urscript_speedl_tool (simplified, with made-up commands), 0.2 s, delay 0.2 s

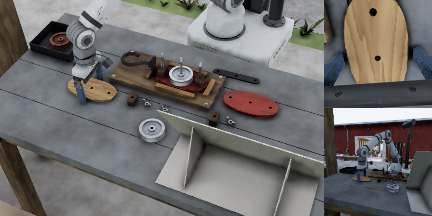R -279 1098 1118, 0 100 0, -39 0 -92, 110. Base. Camera 1932, -3 73 68, 100 4 0

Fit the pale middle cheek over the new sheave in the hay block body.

speedl(in_tool([0.000, 0.000, 0.000, 0.00, 0.00, 0.00]), a=5)
rq_move(67)
set_base([0.000, 0.000, 0.00])
